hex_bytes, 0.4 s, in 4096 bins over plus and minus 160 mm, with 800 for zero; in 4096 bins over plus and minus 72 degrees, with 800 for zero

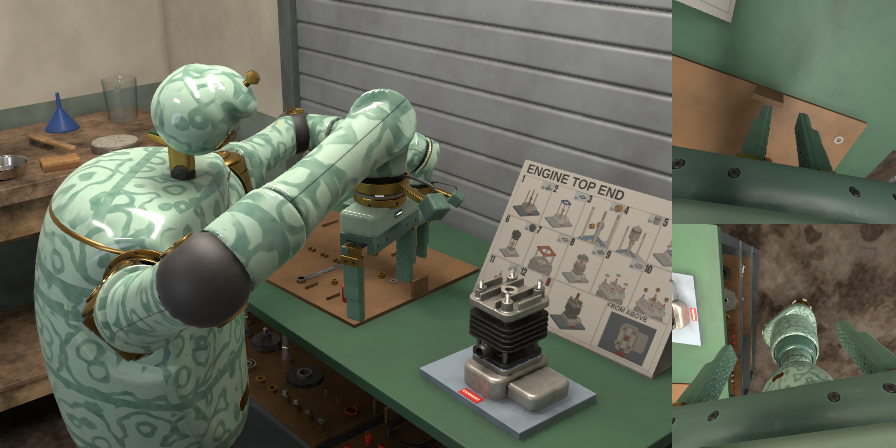R 42 488 974, 0 100 0, -54 0 -84, 110. L 140 725 1603, 0 100 -1, -67 -1 -75, 27. Base. Camera 833, -1 38 93, 100 3 0

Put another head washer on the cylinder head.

80080080080080080000046E69BA7D7F780B752C24800800800
